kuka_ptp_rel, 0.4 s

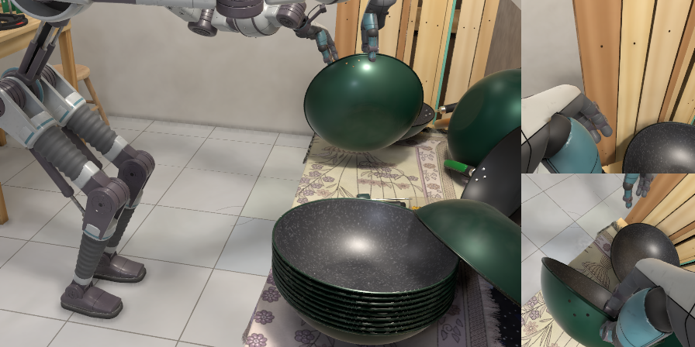R joints 120 -2 -79 46 84 -92 -54, 876 114 917, 12 -52 -85, -16 83 -53, 0, tips 21 54 151, 29 70 154, 5 73 154. L joints 54 54 -24 115 12 -100 124, 727 480 795, 50 -1 -86, -1 -100 0, 60, tips 21 -18 153, 30 -98 155, 5 -99 154. Torso joints 345. Base. Camera 923 -1478 1347, -20 87 -46, 97 23 2

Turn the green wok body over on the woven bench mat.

R: PTP_REL {A1 -0.38, A2 0.53, A3 1.03, A4 -0.13, A5 -1.94, A6 0.92, A7 15.43}
R: SET_thumb({thumb_x 0.4, thumb_y -1.5, thumb_z 0.3})
R: SET_index({index_x 0.4, index_y -0.8, index_z -0.9})
R: SET_middle({middle_x 0.2, middle_y -0.9, middle_z -0.7})
